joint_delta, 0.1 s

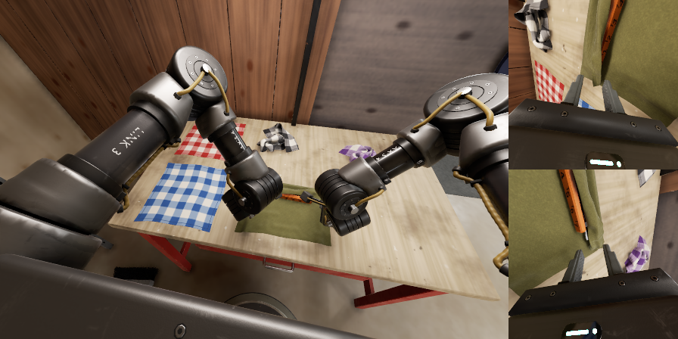R joints 96 6 -133 126 -74 -55 125, 495 -155 886, 65 0 -76, 76 1 65, 36. L joints 98 -7 -133 122 -76 -47 137, 486 90 887, 65 1 -76, -76 -1 -65, 36. Torso joints 758. Base. Camera 126 14 1449, 63 12 -77, 18 -98 0

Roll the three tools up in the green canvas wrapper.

R522538526515561580417500 L514541541514545569422500 B500500500
